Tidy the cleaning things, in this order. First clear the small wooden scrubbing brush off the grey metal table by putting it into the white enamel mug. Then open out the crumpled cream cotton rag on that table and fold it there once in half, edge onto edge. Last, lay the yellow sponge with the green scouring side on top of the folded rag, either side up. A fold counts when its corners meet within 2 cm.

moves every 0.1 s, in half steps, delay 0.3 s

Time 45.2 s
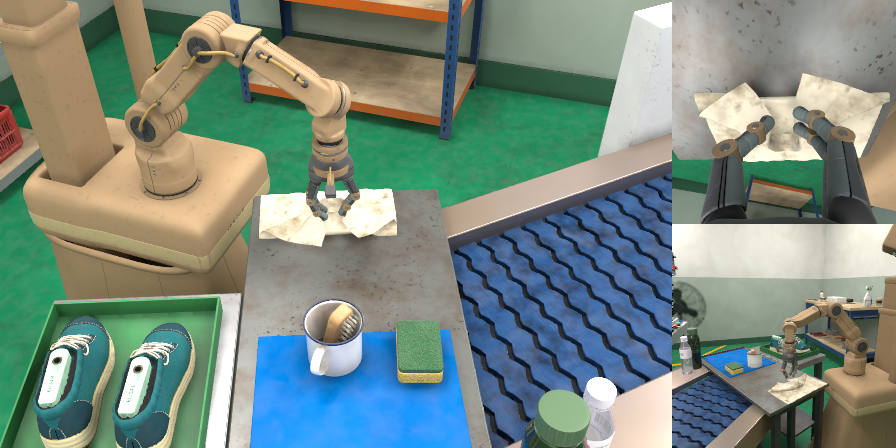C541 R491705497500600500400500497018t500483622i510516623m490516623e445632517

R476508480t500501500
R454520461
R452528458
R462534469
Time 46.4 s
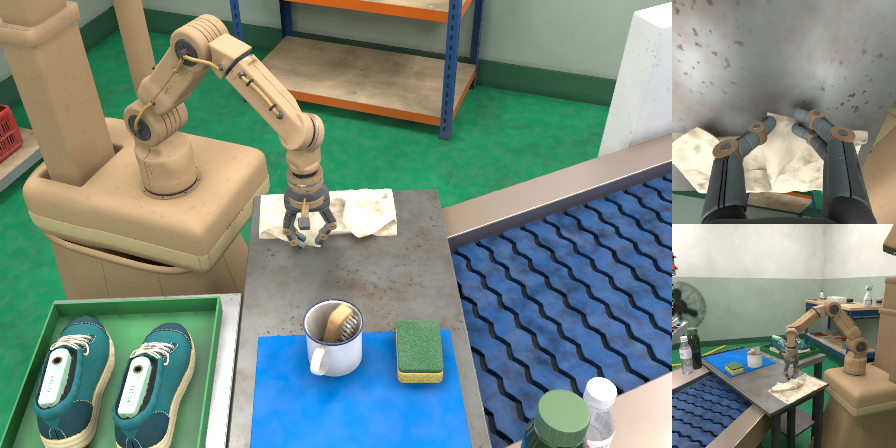C541 R481715489501600500400501497014t500485622i510515623m490513622e442632513

Ri500496500m500497501
Rt500503501i500496500m500497501
Rt500503501i500496500m500498501
Rt500503501i500496500m500498501
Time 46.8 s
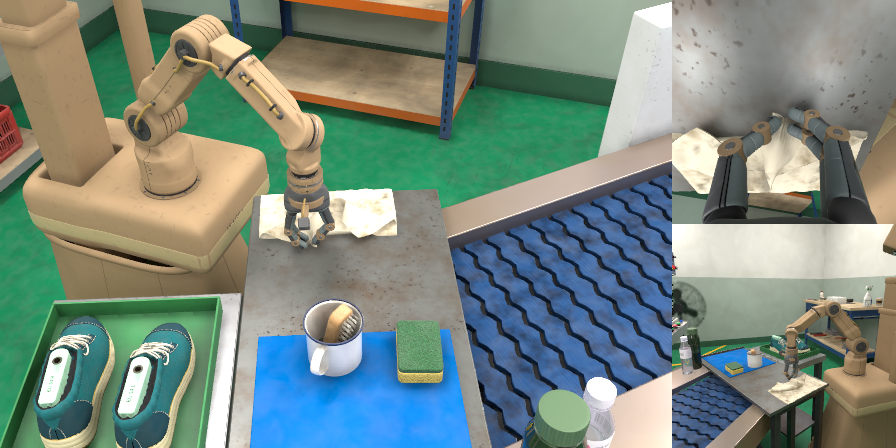C541 R481715489500600500400500497003t500491621i510510623m490508622e442632513

Rt500499501i500496500m500497501
Rt500497501i500496500m500502501
Ri500495500
Ri500495500
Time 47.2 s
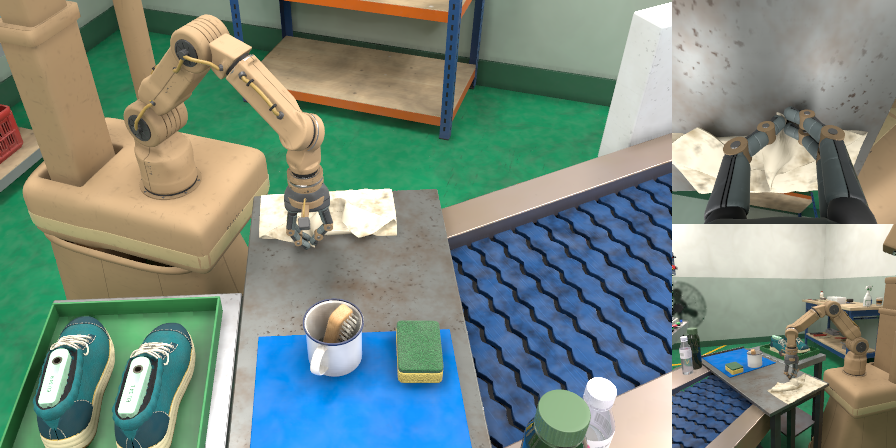C541 R481715489500600500400500497000t500494622i510506623m490505622e442632513

Ri500495500
Rt500503499i500497499m500499500
Rt500511495i500492495m500492497
Rt500518490i500486492m500486494
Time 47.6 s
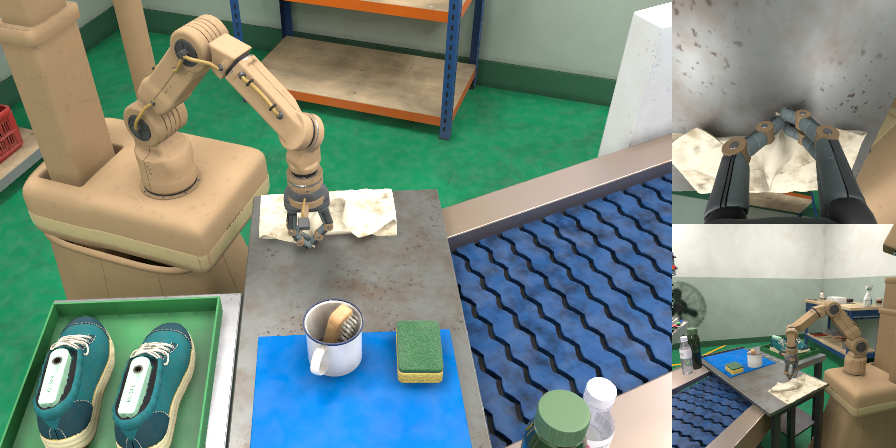C541 R481715489500600500400500497000t500493621i510502623m490506622e442632513

Rt500519489i500486492m500485493
Ri500488493
hold
hold
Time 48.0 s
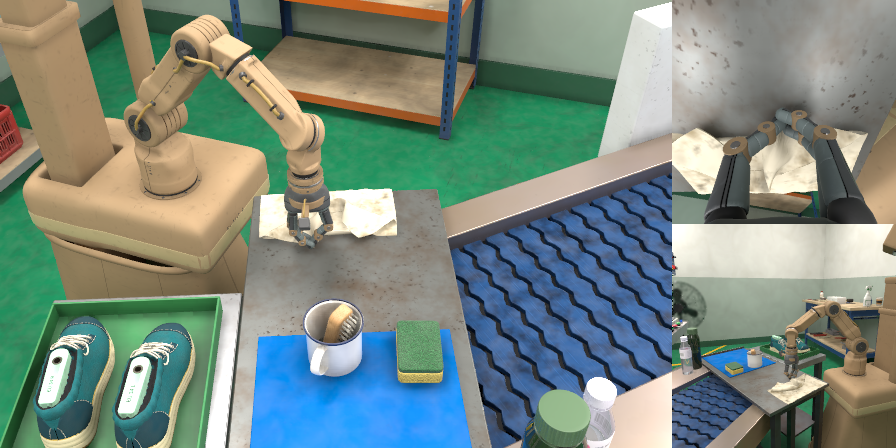C541 R481715489500600500400500497000t500496620i510498621m490505621e442632513

R491484512500508500500
R482460527500514500500
R474448535500518500500
R469452538500522500500
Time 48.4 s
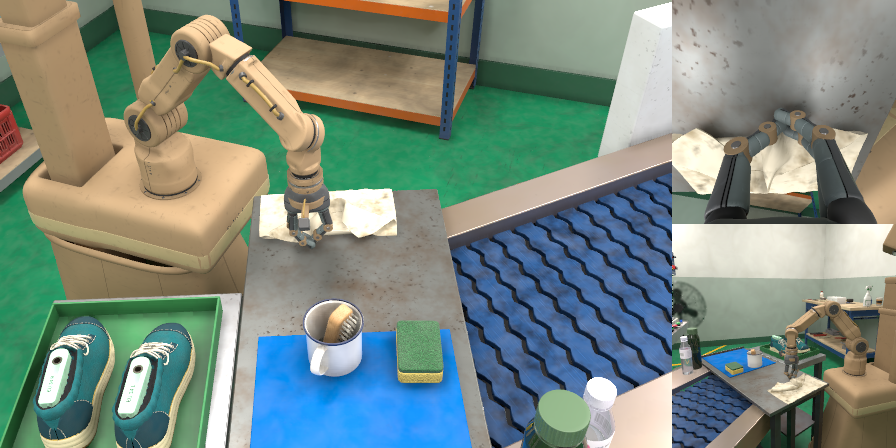C541 R480714490500600500400500500000t500496620i510497621m490505622e441630514

R466460539500524500500
R466470541502524500500
R466490539502522502500
R469508538502520502500
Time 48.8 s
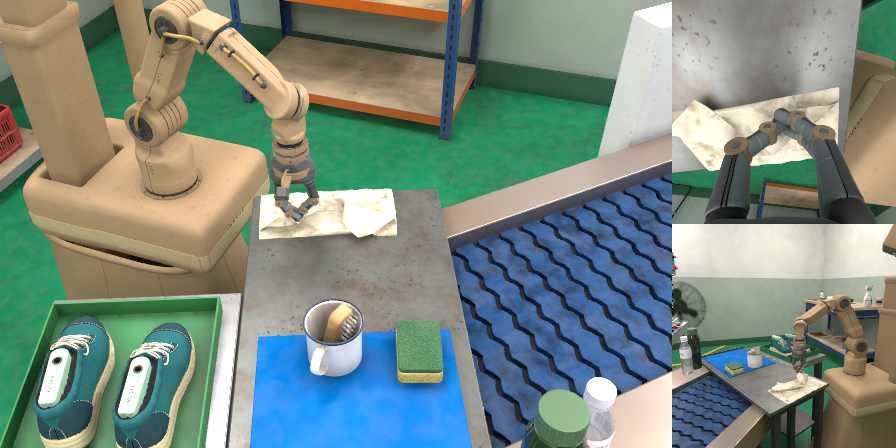C541 R473703499501600499401501516000t500496620i510497621m490504622e431623522

R469522536502518500500
R469530536502518500500
R470534534502518500500
R470532530502516500500
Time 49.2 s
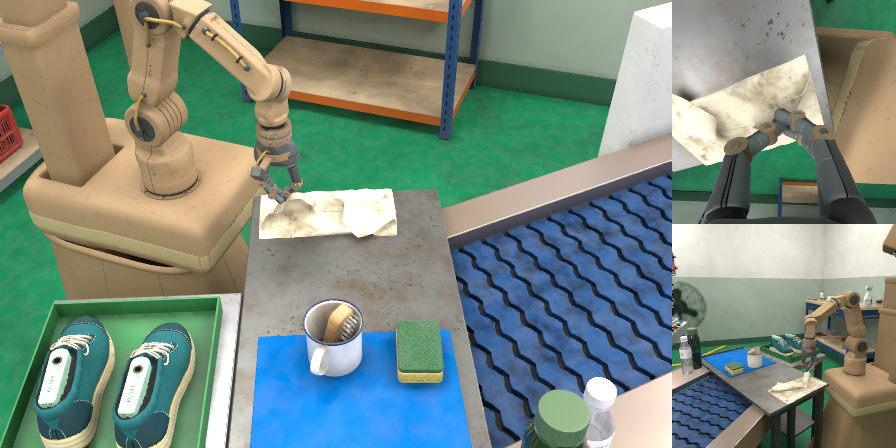C541 R466704508501600499405501531000t500496620i510497621m490504622e424621527

R481518518
hold
hold
hold
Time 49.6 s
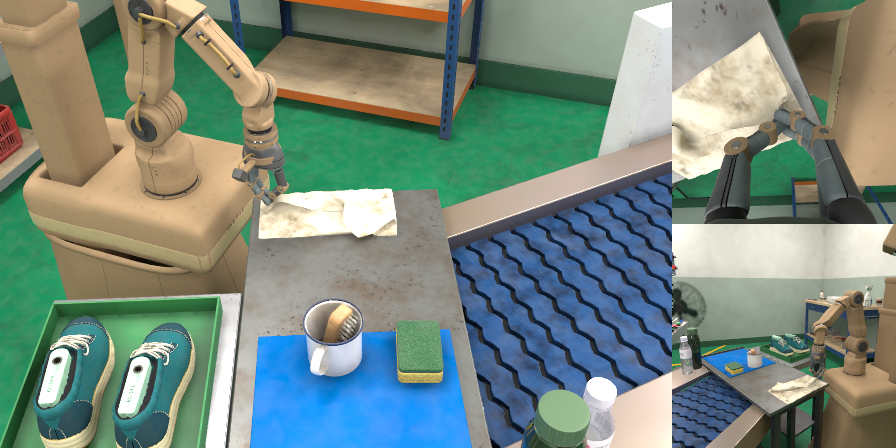C541 R460710514501600500409501541000t500496620i510497621m490504622e421620529

hold
R500502498t500514491i500492495m500488494
Rt500504497i500503499m500498498
Rt500491501i500514502m500509501
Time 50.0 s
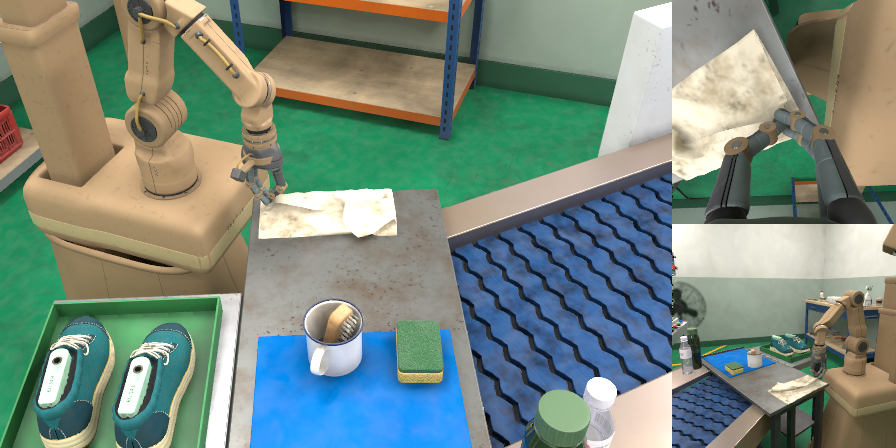C541 R460710514500600500409500541000t500496620i510497621m490504622e421620529

Rt500486502i500517502m500513502
Rt500485503i500515503m500513502
Rt500492501i500509501m500507501
hold
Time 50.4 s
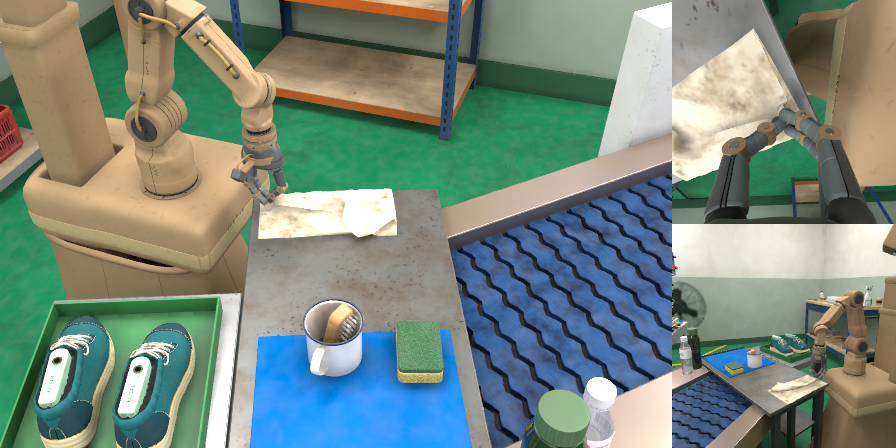C541 R460710514500600500409500541005t500490621i510508622m490510622e422620528

hold
R500488498t500495500i500506500m500505500
R503466497t500490500i500511500m500510500
R510462490500494500500t500485500i500516500m500515500
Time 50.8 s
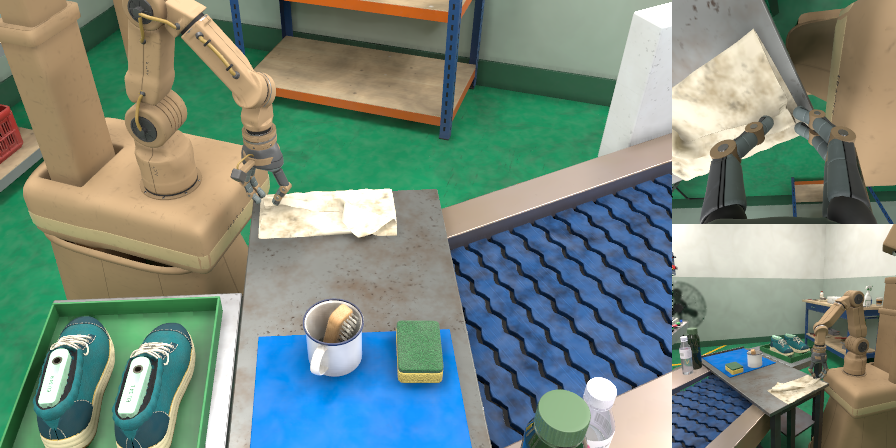C541 R460710514500600500409500541021t500482622i510516623m490517623e422620528

R523476481500486500500t500485500i500516500m500516500
R535490473500478502500t500489500
R542500469500474502500
R543504465500472500500
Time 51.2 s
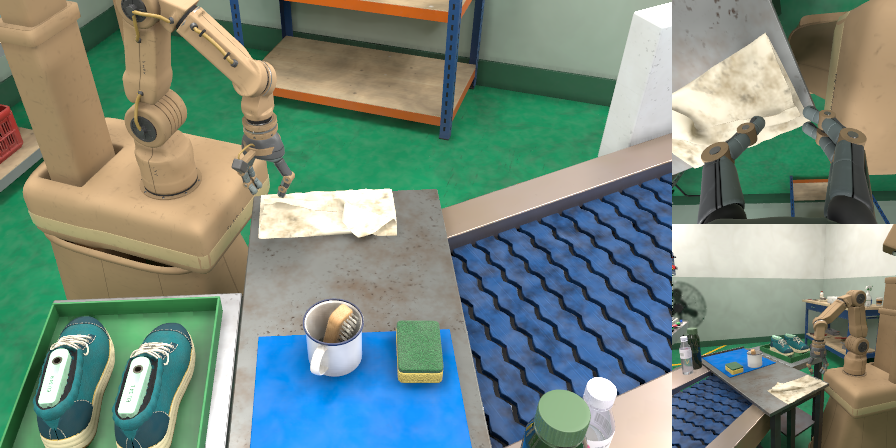C541 R463704512500600500407501536048t500468622i510531623m490531624e420620529

R543506465500472498500
R545506465500472500500
R545504465500472500500
R545504465500472498500
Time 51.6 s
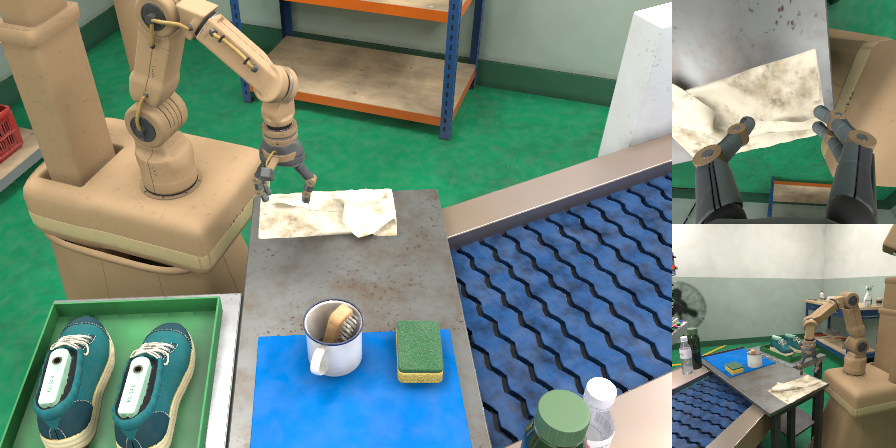C541 R472704505500600500401500516060t500462622i510536623m490537623e430622524

R545506465498472498500
R538512470498476500500
R528520478500482500500
R518528486500488498500
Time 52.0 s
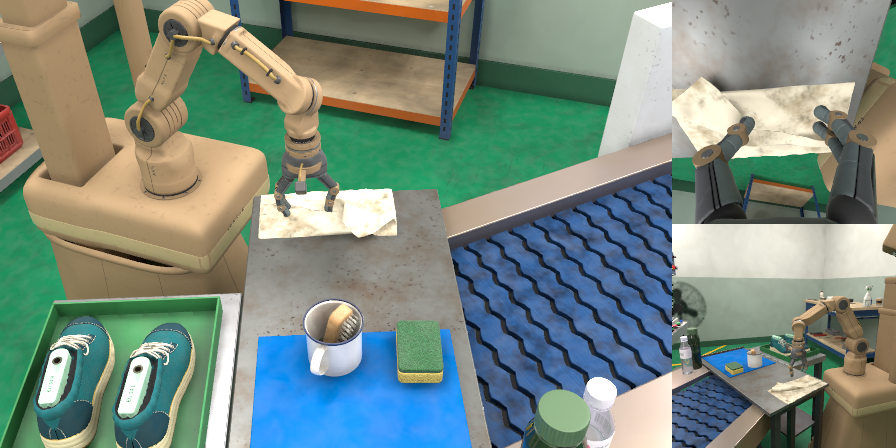C541 R482705498500600500400500494060t500462622i510536623m490537623e439628519

R508536494
R500536498
R500530498
R500520498
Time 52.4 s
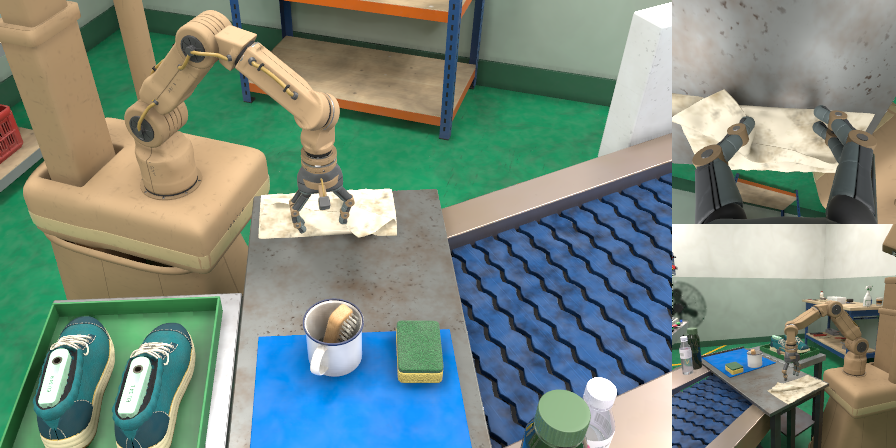C541 R487711495500600500401500484060t500462622i510536623m490537623e444632516

hold
R500510498
Rm500500501
hold
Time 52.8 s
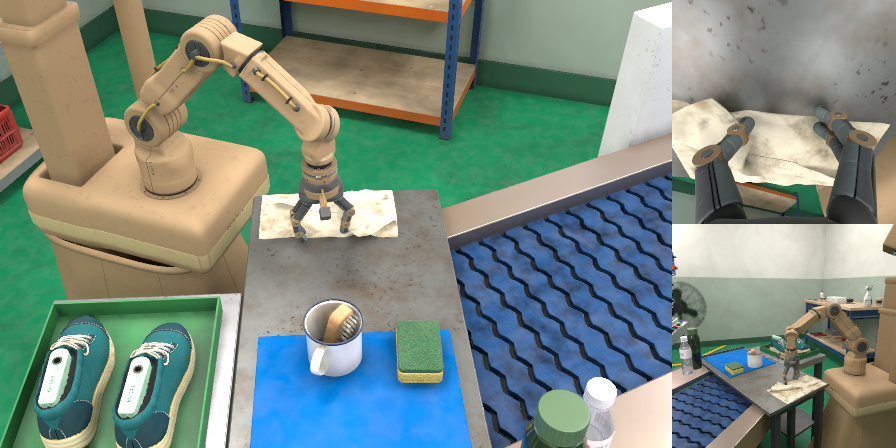C541 R486715495500600500401500484060t500462622i510536623m490537622e445633515

R500510516
R499510549
R498510573m500499501
R498510582t500500501
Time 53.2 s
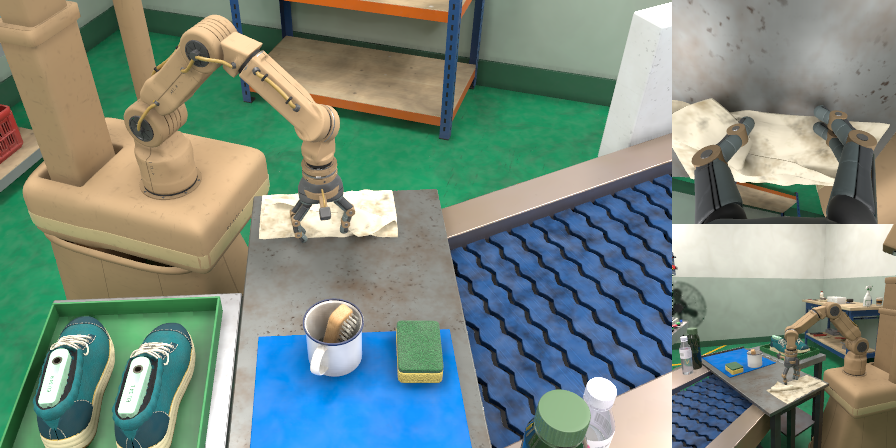C541 R487715496500600500401500484060t500462622i510536623m490537622e445633516

R498510582m500499502
R498510580
R498512561t500501501
R499512531
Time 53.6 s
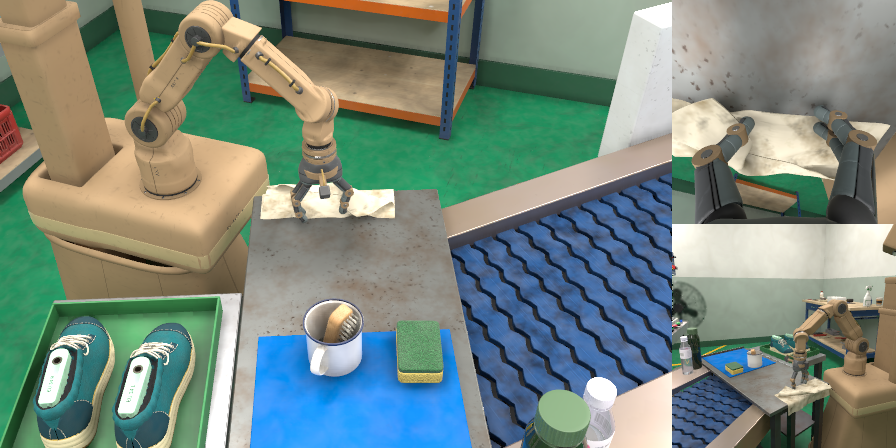C541 R486715513500600499401500484061t500462622i510536623m490537622e443629524

hold
Rm500498501
hold
hold
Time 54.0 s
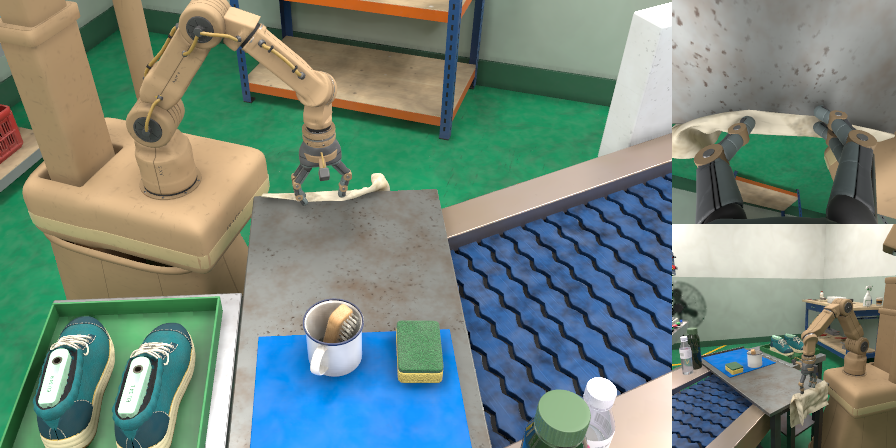C541 R486715521500600499401500484060t500463623i510536623m490537623e443628528

Rt500500499
hold
hold
Rm500498502
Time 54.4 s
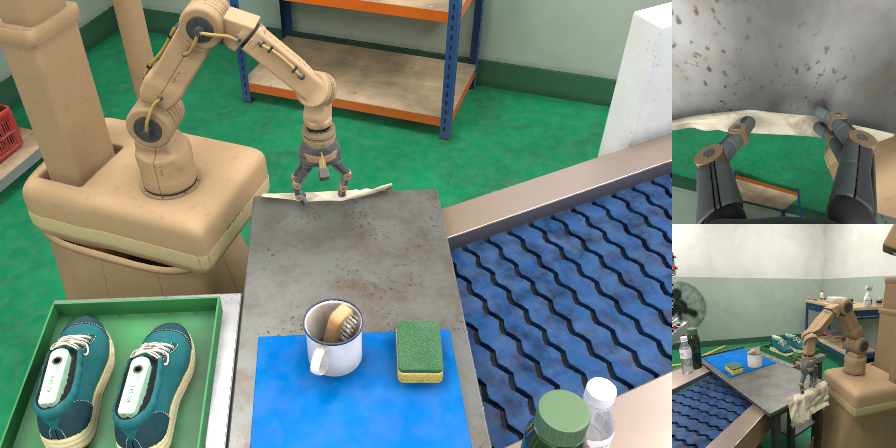C541 R486715521500600500401500484060t500463623i510536623m490537623e443628528

hold
Rt500500501
hold
hold
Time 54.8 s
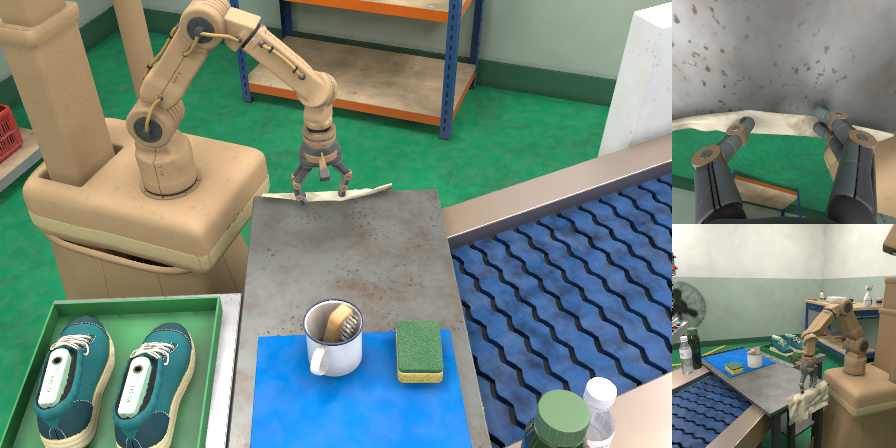C541 R486715521499600500401499484060t500462622i510536623m490537623e443628528

hold
hold
hold
hold
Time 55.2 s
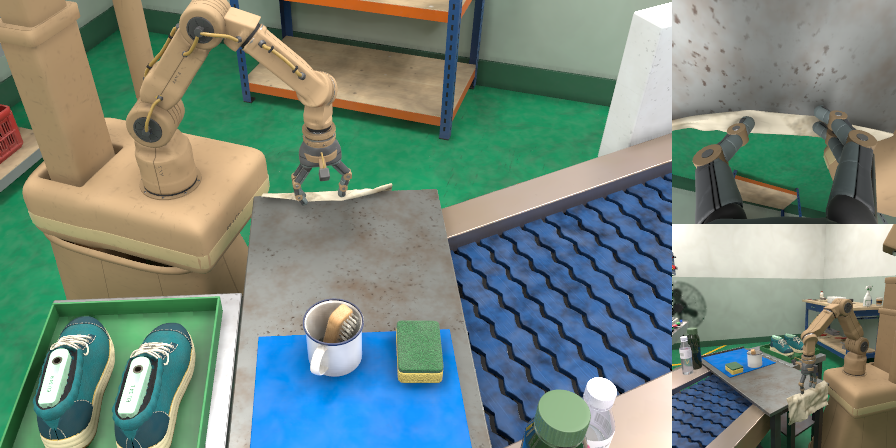C541 R486715521499600500401499484060t500462622i510536623m490537623e443628528

hold
Rm500498501
hold
hold
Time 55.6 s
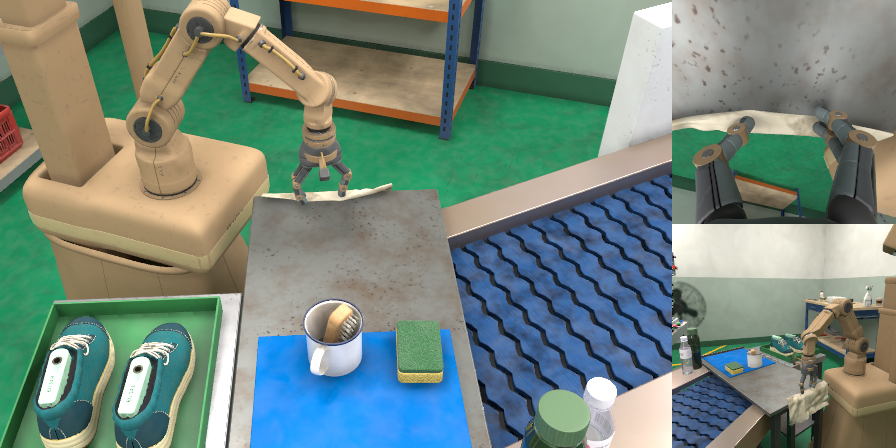C541 R486715521499600500401499484060t500462622i510536623m490537623e443628528

hold
Rt500501500
hold
hold
